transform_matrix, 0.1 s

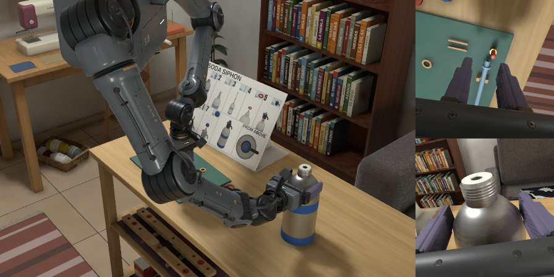R 481 79 982, 52 85 -7, 85 -52 0, 91. L 97 217 891, 3 5 -100, -67 -74 -6, 36. Base. Camera 438 -1180 1847, -16 85 -51, 98 18 0
right matrix: 0.039 0.854 0.518 0.481 0.058 -0.520 0.852 0.079 0.998 -0.003 -0.070 0.982; gripper: 0.091
left matrix: 0.744 -0.668 0.031 0.097 -0.668 -0.742 0.047 0.217 -0.009 -0.056 -0.998 0.891; gripper: 0.036
base: 0.000 0.000 0.000

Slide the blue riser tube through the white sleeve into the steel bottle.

right matrix: 0.039 0.854 0.519 0.481 0.060 -0.521 0.852 0.079 0.997 -0.002 -0.071 0.982; gripper: 0.081
left matrix: 0.726 -0.688 0.008 0.079 -0.688 -0.725 0.034 0.223 -0.017 -0.030 -0.999 0.883
